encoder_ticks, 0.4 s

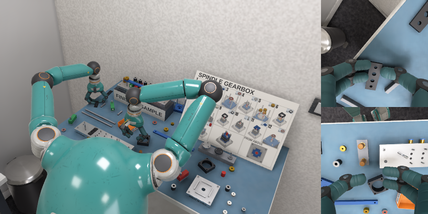R joints 151 59 -88 133 122 -75 29, 300 -55 113, 0 0 -100, 31 95 0, 26, tips 0 -22 129, 12 21 131, -12 21 131. L joints 123 62 -100 71 -71 78 -40, 631 260 -1, 1 -1 -100, 32 -95 1, 16, tips 0 18 129, 12 -13 130, -12 -17 130. Torso joints 372. Base. Camera -580 -297 1014, 78 12 -62, 20 -98 7
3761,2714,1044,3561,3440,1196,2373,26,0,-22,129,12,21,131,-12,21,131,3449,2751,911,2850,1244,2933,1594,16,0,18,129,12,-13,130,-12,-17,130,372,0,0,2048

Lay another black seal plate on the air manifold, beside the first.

3762,2715,1044,3562,3440,1196,2373,27,0,-23,129,12,21,131,-12,21,131,3466,2757,917,2849,1249,2957,1593,0,0,14,128,12,-8,128,-12,-14,129,372,0,0,2048
